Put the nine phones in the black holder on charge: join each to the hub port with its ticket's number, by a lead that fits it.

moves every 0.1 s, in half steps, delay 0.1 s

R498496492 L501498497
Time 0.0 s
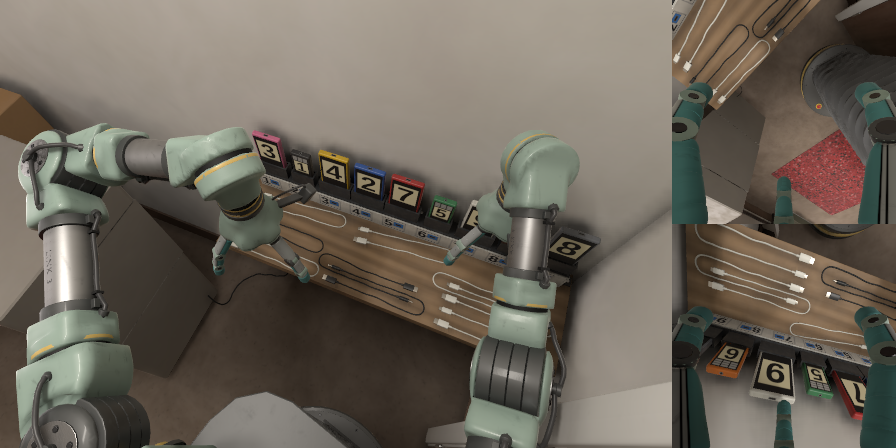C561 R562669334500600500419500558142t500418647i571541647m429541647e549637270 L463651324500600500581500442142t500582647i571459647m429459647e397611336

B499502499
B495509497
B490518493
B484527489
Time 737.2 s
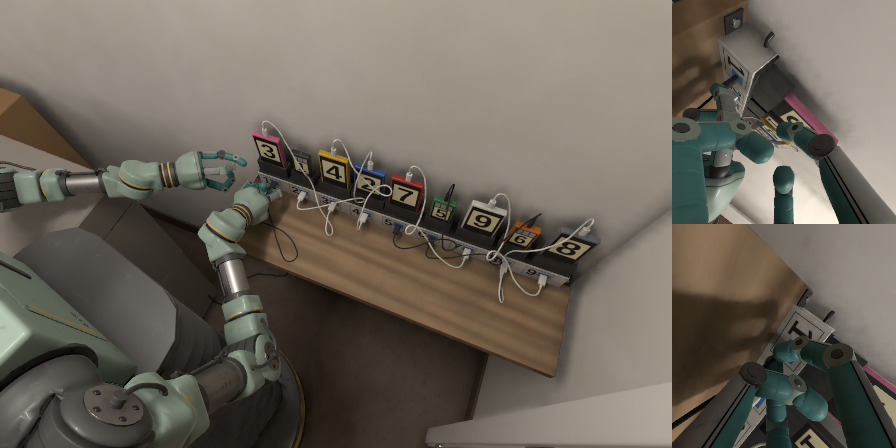C561 R446716398527553581518415550017t500527599i508492636m493492635e452690284 L431695402592520532474472593010t500500647i516490608m483490609e310668369

R513496523t500501502
R509500514t500501502
R507502505
R504502498
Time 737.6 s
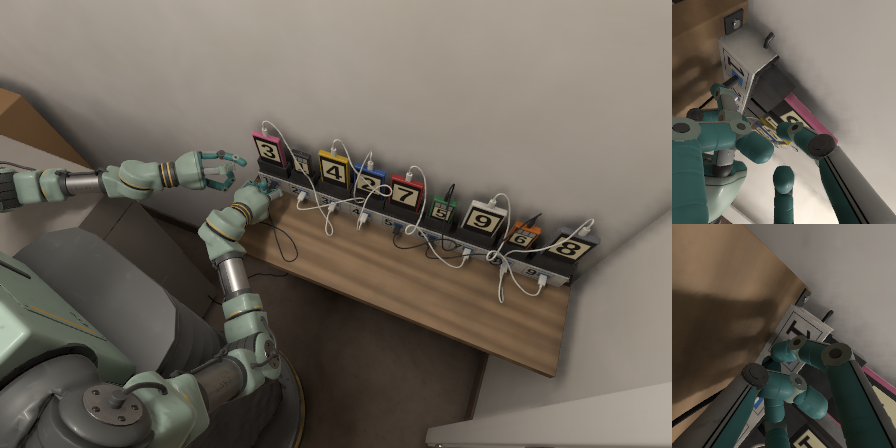C561 R446716398527553581518415550018t500528601i507492635m492491635e452690284 L431695402592521532474472593010t500500647i516490608m483490609e310669369

R501504493t500499498
R500502491
R501502493m510505498
R502500495i488505496
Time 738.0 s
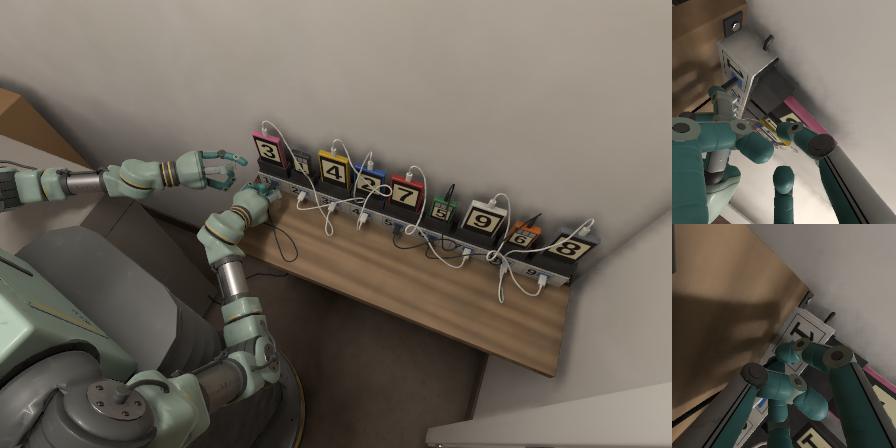C561 R445717396527552581518415549013t500527599i507497639m492496638e451691282 L431695403592521532474473593010t500500647i516490608m483490609e310668369

Ri487503495
Rt500500501
hold
hold
Rt500501501i506504501m494504501
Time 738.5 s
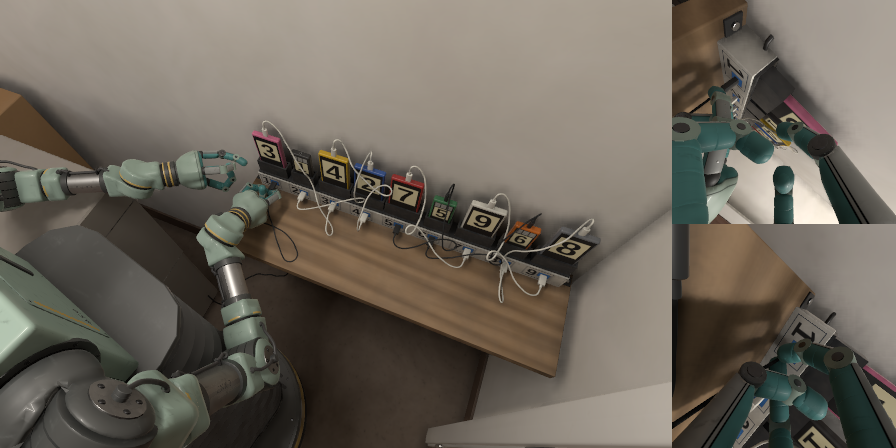C561 R445717396527552581518415549012t500527600i507498639m492497639e451691281 L431695403592521532474473593010t500500647i516490608m483490609e310668369

Rt500500499i506503500m494503500
Rt500500498m494503499
Ri507503501m493504501
Ri508505502m491505502
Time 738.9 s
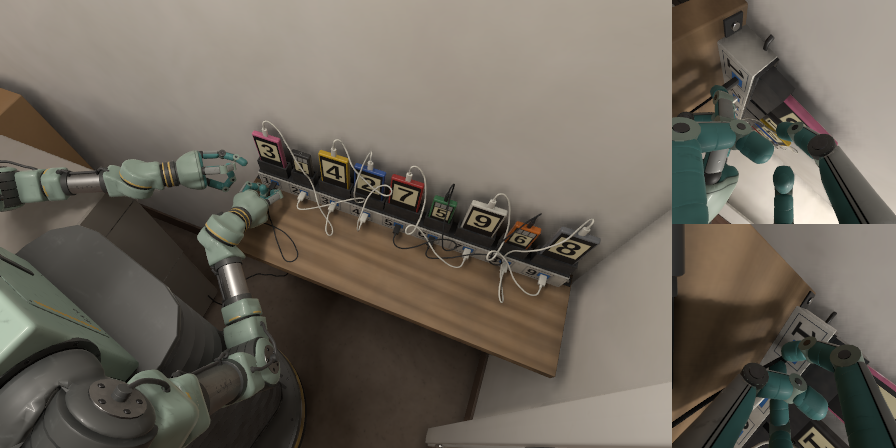C561 R445717396527552581518415549018t500528599i511500639m487500638e451691282 L431695403592521532474473593010t500500647i516490608m483490609e310668369

Rt500500501i509506504m490506504
Ri511509505m493506504
Rt500500502i503505504m501504503
Ri498503503m505502502
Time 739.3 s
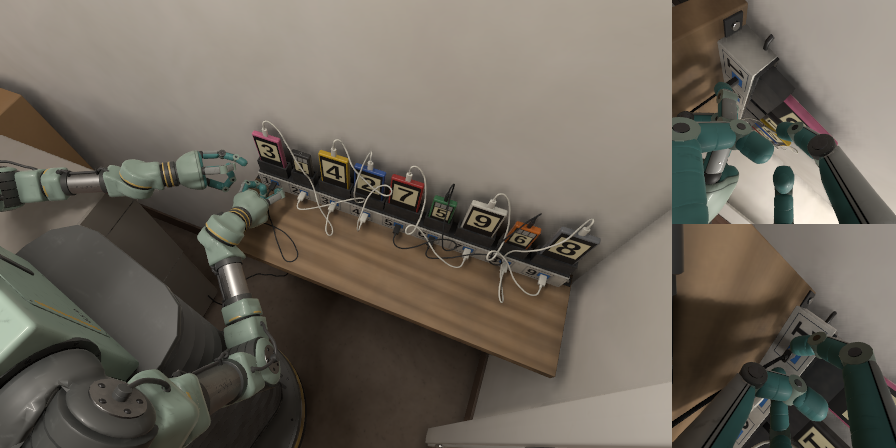C561 R445717396527552581518415549034t500528599i522508643m477507642e451691281 L431695403592521532474473593010t500500647i516490608m483490609e310668369

Rt500500502i496501502m506501502
Rt500501502i497501502m503501502
Rm501502502
Rm500502502
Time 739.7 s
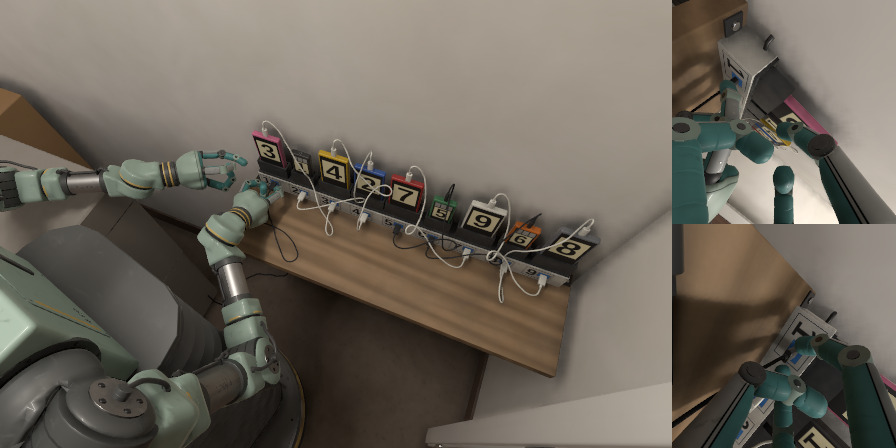C561 R445717396527552581518415549031t500529602i519510646m482510646e451691281 L431695403592521532474473593010t500500647i516490608m483490609e310668369

hold
R499496498
R498492496
R497482493
R496472487
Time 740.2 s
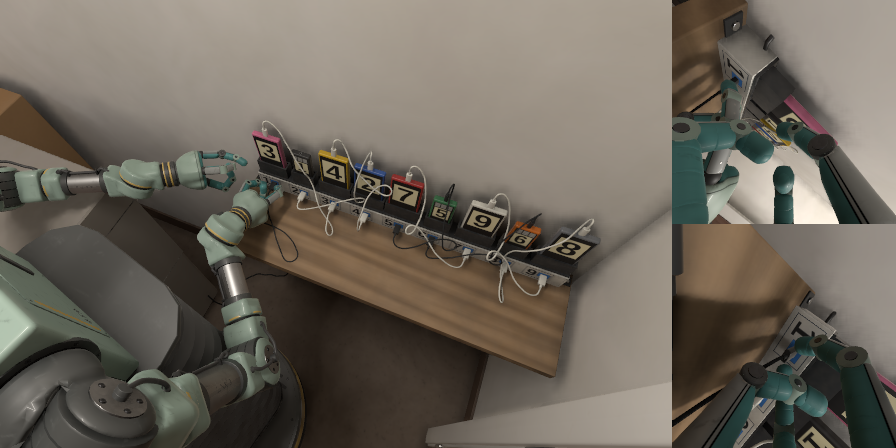C561 R445716396527552581518415549031t500529602i518510646m482511646e451691281 L431695403592521532474473593010t500500647i516490608m483490609e310668369

R494464483500496500500
R492462479497488499500
R491468478496478497500e545494492 L498498496503502501500
R490478480494468496500e567486492 L497500495504504503500
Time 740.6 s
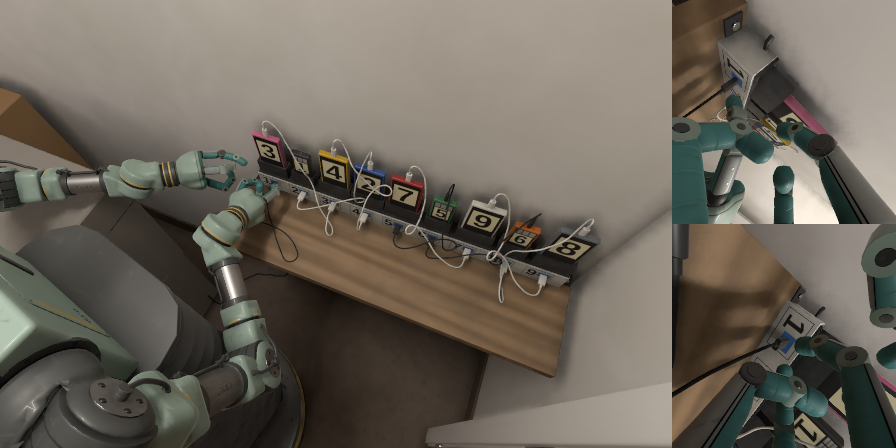C561 R444711393523553582515415551031t500529602i518510646m482511646e453691280 L431695403593521532474472593010t500500647i516490608m483490609e310668369

R490490480494460496500e584478495 L493502490511508508500
R491496482491456495500e594470497 L490506485517514512500
R491500482491452495500 L486508480524520517500
R493502481490452494500 L482512476528524522500
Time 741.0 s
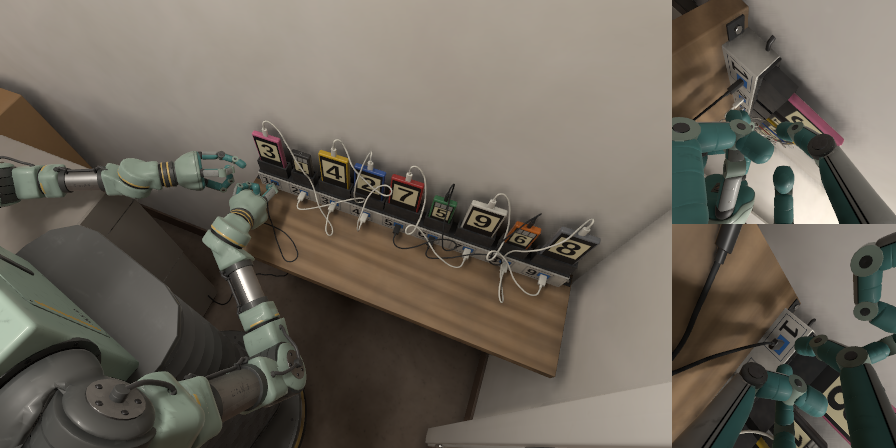C561 R442710391505556583500417556031t500529602i518510646m482511646e467687279 L430697401593524528482464592010t500500647i516490608m483490609e308665371

R491502482491450495500 L481512474531526523500
R492502484491450495500 L481514474532526525500
R492500484491450495500 L481516474532526525500
R494502483490452494500 L481514474532526525500
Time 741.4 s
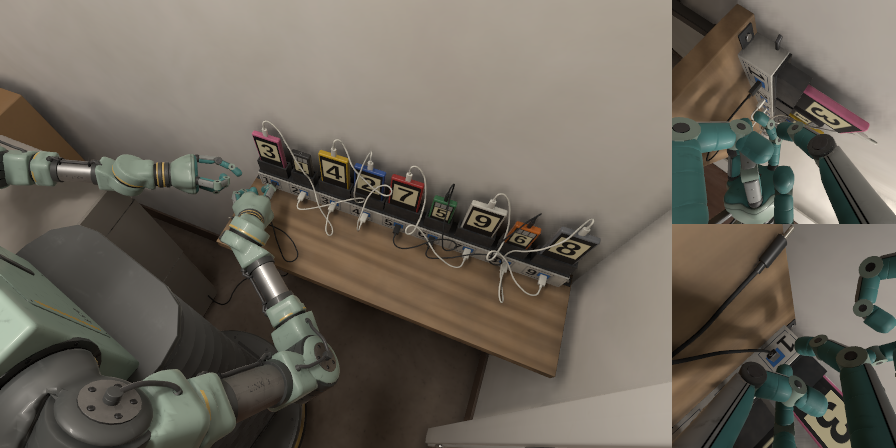C561 R439711388485560578481420558031t500529602i518510646m482511646e482679280 L427699397593532519501447585010t500500647i516490608m483490609e307656378

R494500483490452494500 L478516473532526525500
R492502484490452494500 L478514473532526525500
R492502484491450495500 L480514472532528525500
R492502484491450495500 L479514475532526525500
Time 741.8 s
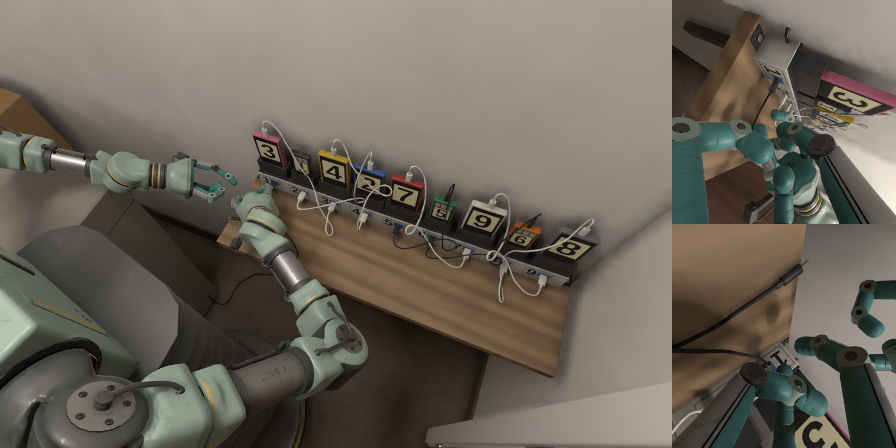C561 R437712386467565568463424554031t500529602i518510646m482511646e493668285 L424703393590542512520435573010t500500647i516490608m483490609e307647384

R493500486491452495500 L480514472532526525500
R493500486490452494500 L480516472530526525500
R493500486490452494500 L480516472532528525500
R493500486490452494500 L480514472532528525500
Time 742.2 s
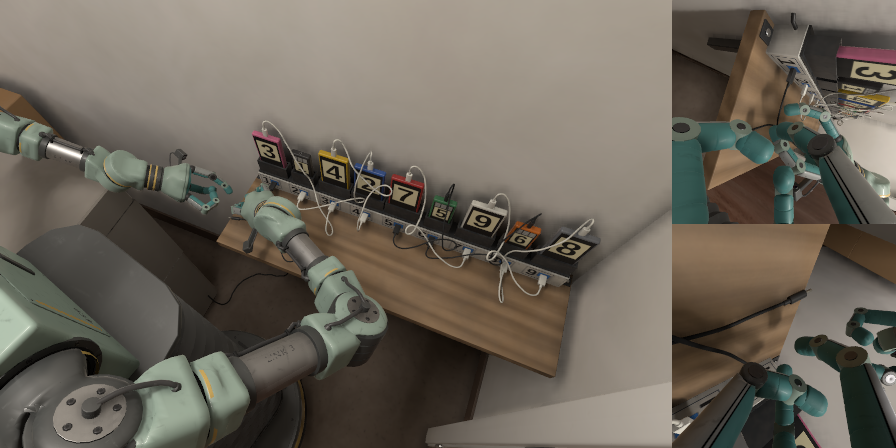C561 R436713383453570554447429546031t500529602i518510646m482511646e500655293 L420706388585552508539427556010t500500647i516490608m483490609e310639390

R491500486491452495500 L480514472532526525500
R490500485491450495500 L482514471532526525500
R488500484491450495500 L482514471532526525500
R486498485491450495500 L482514471532526525500
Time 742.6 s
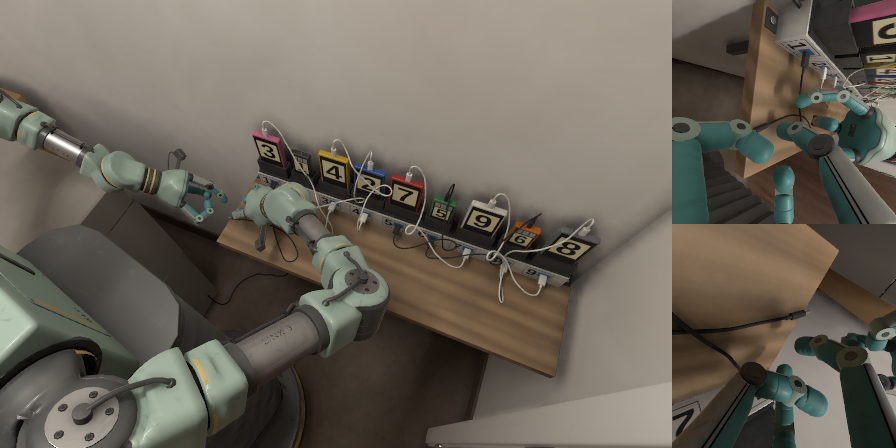C561 R434714381443574536434433533031t500529602i518510646m482511646e499649300 L417709384579562506556425536010t500500647i516490608m483490609e316631395

R486498485491450495500 L481514474530526525500
R487500486491454495500 L482514473529524524500
R489500487494460496500 L485512478526522521500
R493498490494470496500 L489508481519516515500e533484513
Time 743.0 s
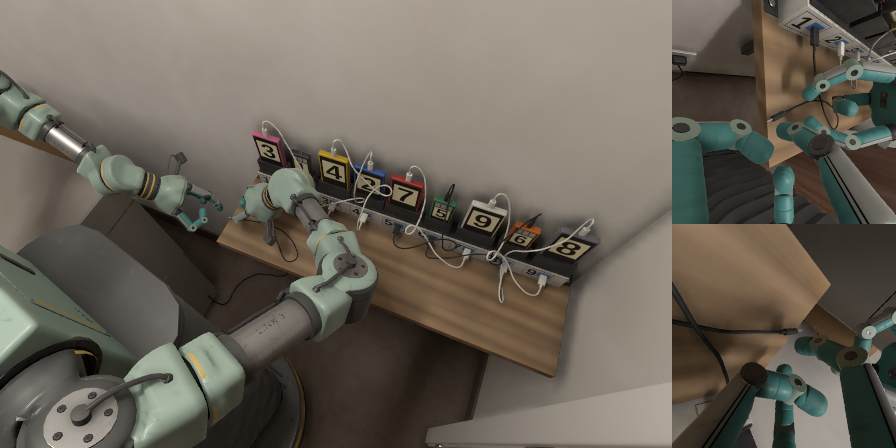C561 R432715379438577517426436518031t500529602i518510646m482511646e494648307 L414712380571570506569429515010t500500647i516490608m483490609e323626399

R496498491496480497500 L492504488514510511500e519494507
R497496495 L496500491507506505500
hold
hold
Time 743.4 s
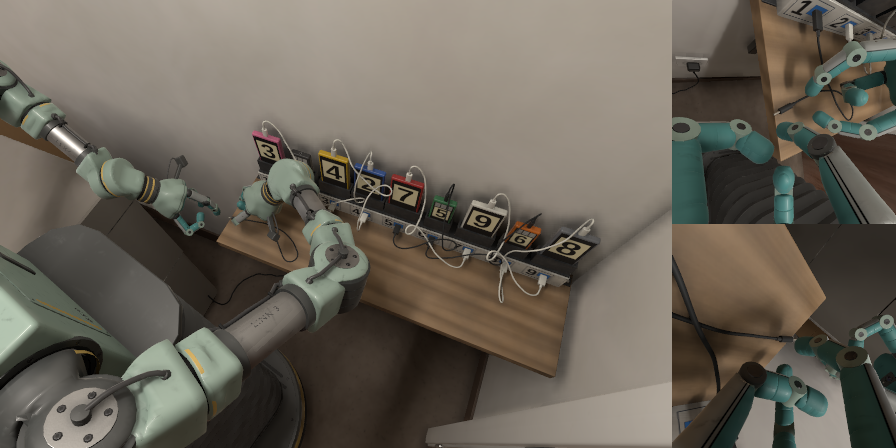C561 R432715378438578510423437513031t500529602i518510646m482511646e492648309 L413713379568573507573432508010t500500647i516490608m483490609e324625399

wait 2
R495502498t500499500
R491506500
R485514501
R479520503502498499500
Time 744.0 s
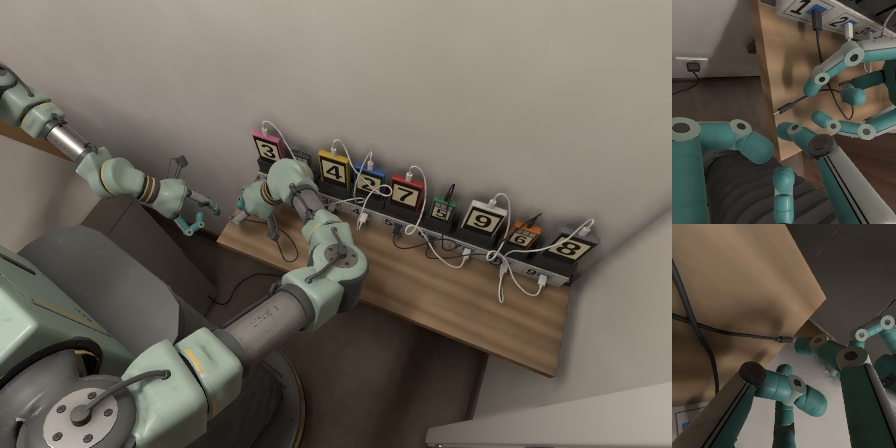C561 R431716378438578510423437513030t500528602i518510646m482511646e491648309 L413713379568573507573432508010t500500647i516490608m483490609e324625399

R478526504
R479526503t500501500
R487524500t500500498
R493518499t500500499
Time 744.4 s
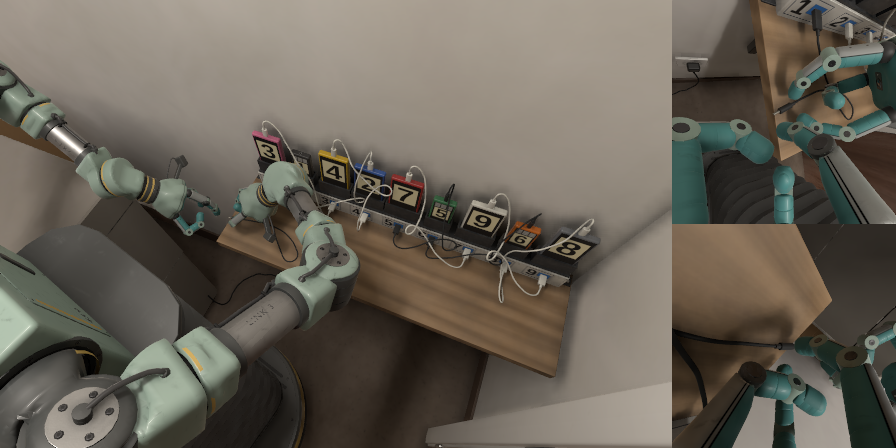C561 R427720379438578510423437512031t500528602i518510646m482511646e487651311 L413713379568573507573432508010t500500647i516490608m483490609e324625399

R499512498
R499506498t500500501
hold
hold
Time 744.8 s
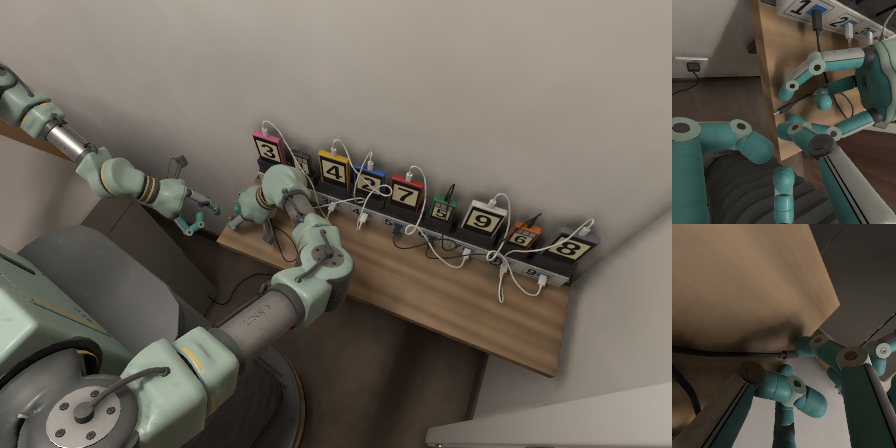C561 R427722379438578510423437512031t500528602i518510646m482511646e486653311 L413713379568573507573432508010t500500647i516490608m483490609e324625399

hold
Rt500500499i498499500m501499500
Ri496498499m503498499
hold
Rt500500501i496498499m503498499
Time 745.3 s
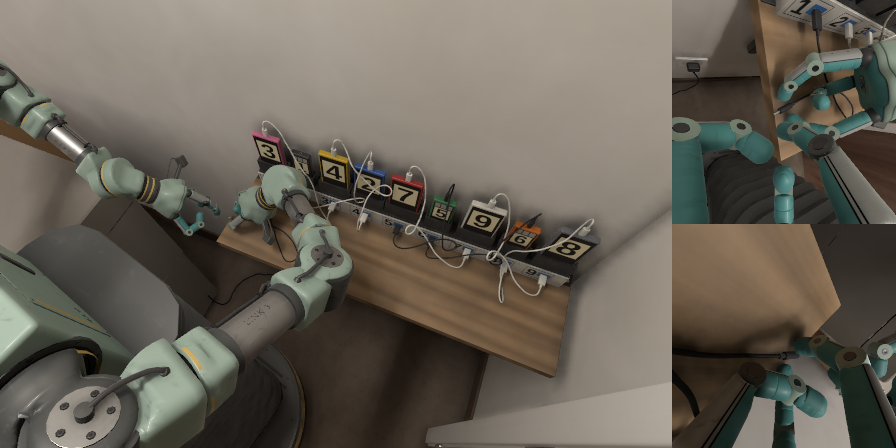C561 R427723379438578510423437512028t500528601i516509646m484510646e486653311 L413713379568573507573432508010t500500647i516490608m483490609e324625399

Ri497498498m503498498
Ri497498498m503498498
Rm503498499
Rt500500499m503498498
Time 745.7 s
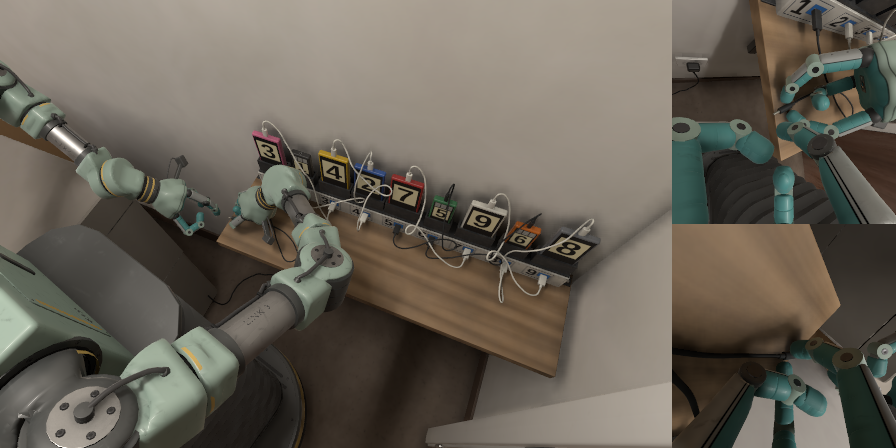C561 R427723379438578510423437512022t500528602i512507644m488507644e486653311 L413713379568573507573432508010t500500647i516490608m483490609e324625399

Ri499499500m503498498
Rm503498498
Rm503498498
Rt500499501m503498498
Rm503498498
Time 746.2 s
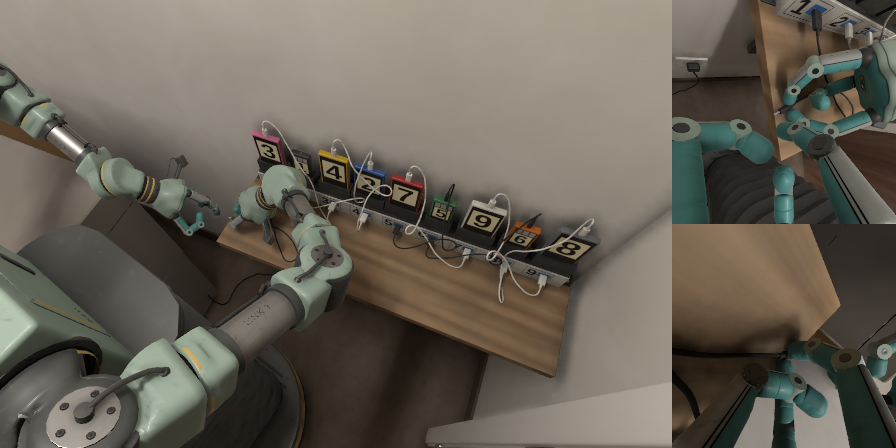C561 R427722379438578510423437512019t500528601i512507644m491505642e486653311 L413713379568573507573432508010t500500647i516490608m483490609e324625399

Rm503498498
R503498496m503498498
R509498496t500500499m503499498
R517498494
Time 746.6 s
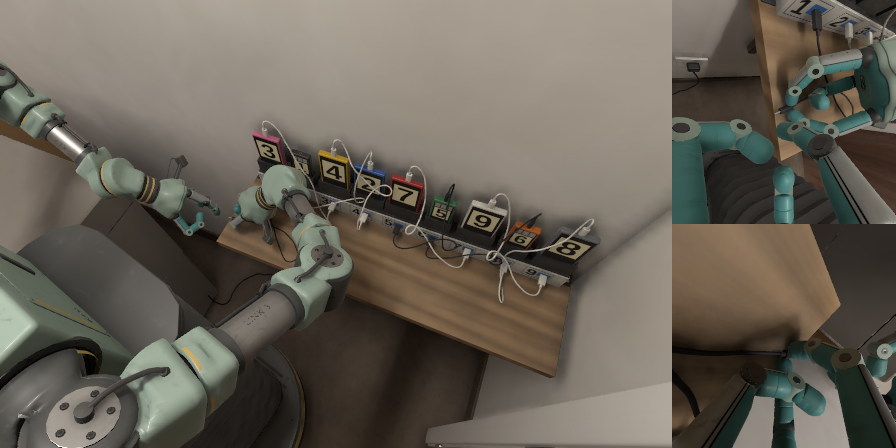C561 R427722379438578510423437512017t500527602i512507644m493504640e486652311 L413713379568573507573432508010t500500647i516490608m483490609e324625399

R525498492t500500499
R527496491t500500498
R525496492t500500499i498499499m501499500
R519496493t500499500m501500500
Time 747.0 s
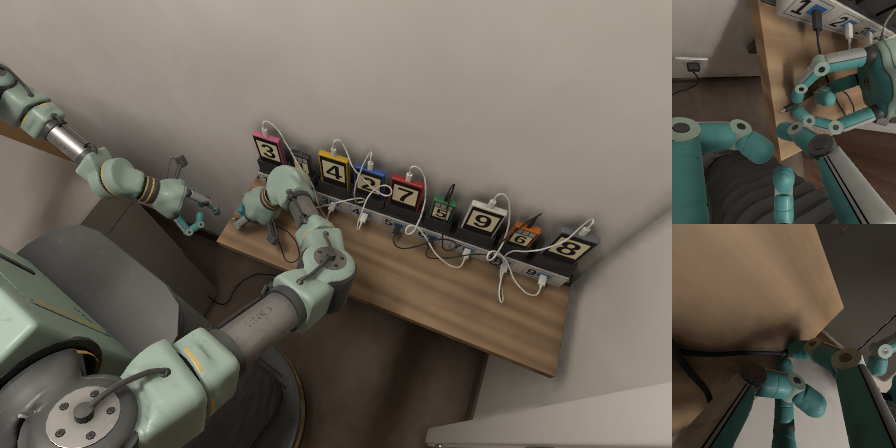C561 R430722379438578510423437512017t500527600i513507645m493504640e488652309 L413713379568573507573432508010t500500647i516490608m483490609e324625399

Ri498499499
hold
R501498497
hold
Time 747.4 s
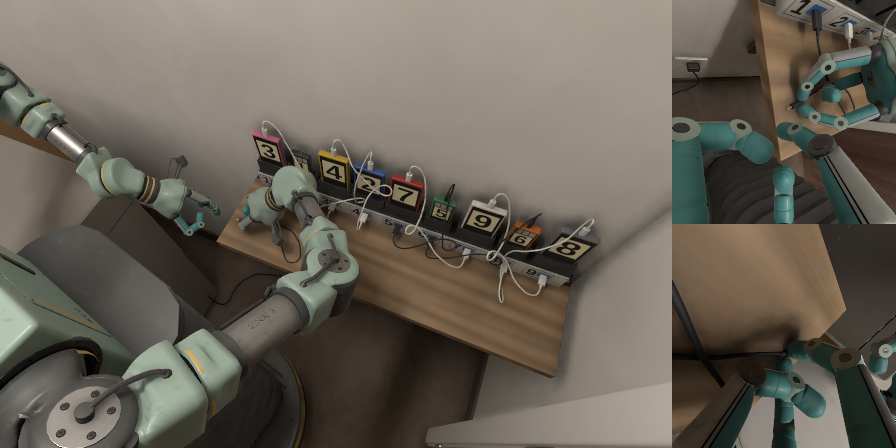C561 R432722378438578510423437512016t500526601i512507644m493504640e489652309 L413713379568573507573432508010t500500647i516490608m483490609e324625399

hold
Rt500501498i501501500m498501500
hold
Ri502501500
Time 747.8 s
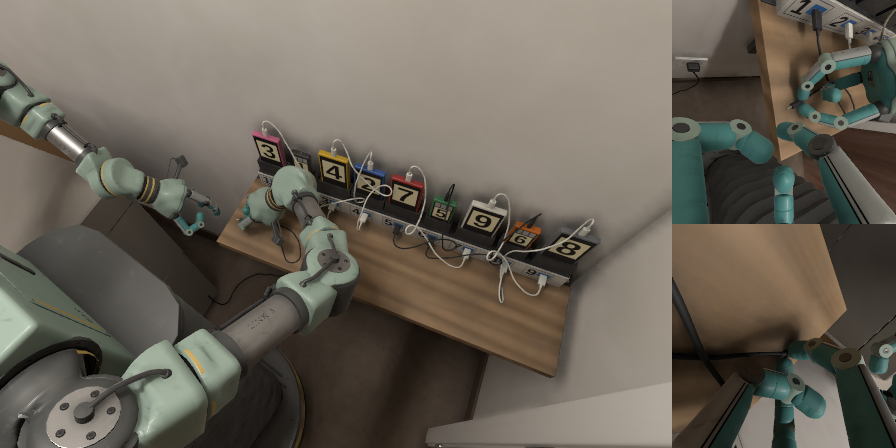C561 R432722378438578510423437512018t500527599i513507644m492505640e489652309 L413713379568573507573432508010t500500647i516490608m483490609e324625399

hold
Rt500499500m498501501
Ri503502501m497502502
Ri503502502m497502502
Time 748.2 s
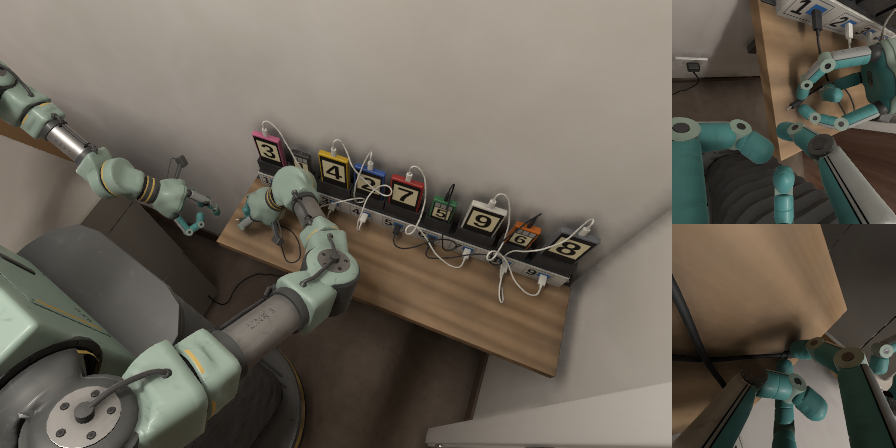C561 R432723378438578510423437512020t500526599i514508644m490506641e489652309 L413713379568573507573432508010t500500647i516490608m483490609e324625399

Rt500500499i503502501m497502501
Ri502501501m497502502
Rt500500499i502501501m497502502
Rm497501502
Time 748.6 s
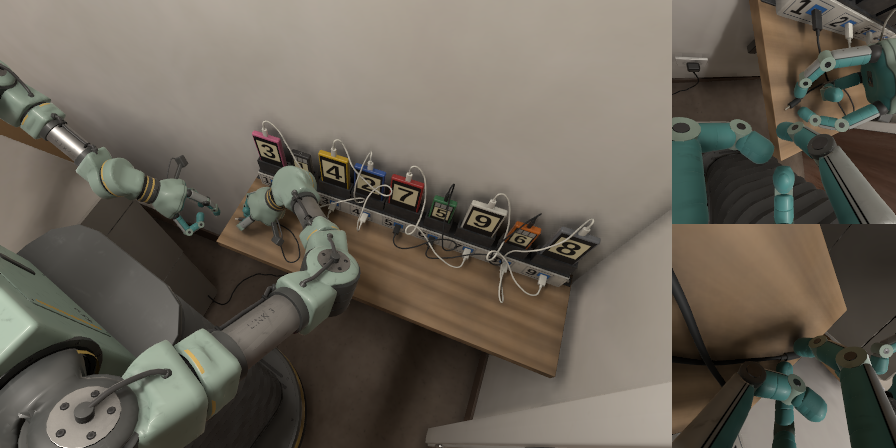C561 R432722378438578510423437512025t500526598i517510646m487508643e489652309 L413713379568573507573432508010t500500647i516490608m483490609e324625399

Rt500501500m497501501
Rt500501501m497501501
Rt500501502m498501501
R501496497500498500500t500501504m497502502 L504500498500498500500
